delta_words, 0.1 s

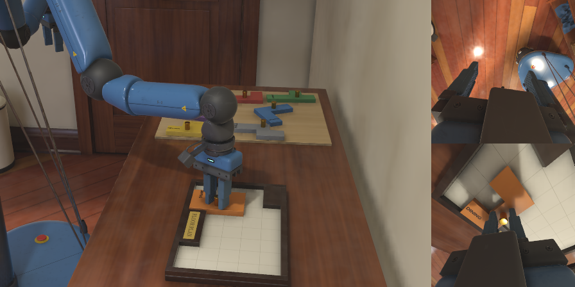R 13 643 1043, 0 100 0, 81 0 -59, 25. L -589 581 2012, 0 100 0, 58 0 -81, 94. Base. Camera 1424, 1 44 90, 100 -2 0

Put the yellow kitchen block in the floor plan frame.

R left 1 up 9 L right 0 B500500500
